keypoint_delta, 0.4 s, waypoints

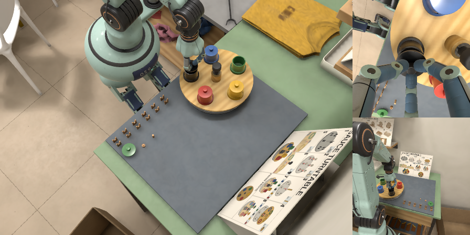R -15 1015 727, 0 100 0, 66 0 -75, 10, tips 0 -13 146, 11 7 146, -12 7 146. Base. Camera 1171, -6 89 45, 100 7 0

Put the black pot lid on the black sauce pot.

R500509500507500493493500508t500509496i488493493m512493494
